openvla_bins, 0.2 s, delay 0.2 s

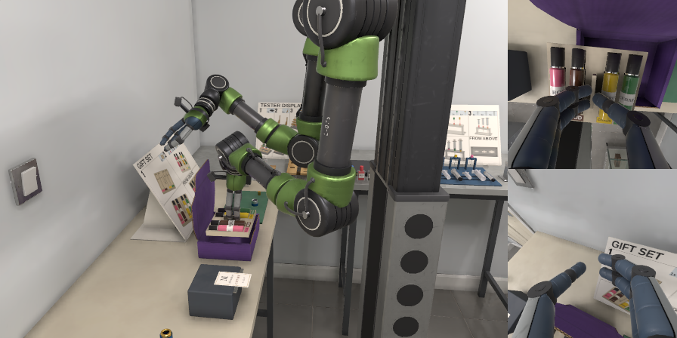R -258 -72 1258, -72 70 0, -31 -32 90, 18, tips 0 -18 146, 12 17 147, -12 17 147. L -57 134 1243, -7 94 34, 16 -32 93, 1, tips 0 9 145, 12 -9 146, -12 -9 146. Base. Camera 1531, -2 -94 -34

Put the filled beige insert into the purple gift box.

128 128 128 128 128 128 36 128 128 128 128 128 128 128 128 128 127 128 139 128 128 128 0 128 128 128 128 128 128 128 128 128 128 128 128
